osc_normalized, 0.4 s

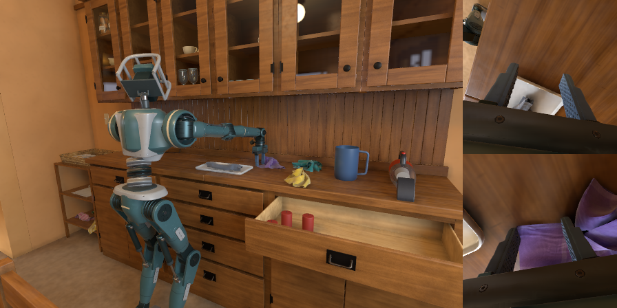R 647 -330 201, 0 1 -100, 98 -18 0, 56. L 421 105 329, 0 0 -100, 95 30 0, 56. Base. Camera -829 -1048 599, 83 53 -20, 53 -85 -3

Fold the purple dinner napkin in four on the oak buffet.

[-0.004, -0.004, -0.028, 0.000, 0.000, 0.000, -0.01, 0.000, 0.000, 0.000, 0.000, 0.000, 0.000, -0.01, 0.000, 0.000, 0.000]
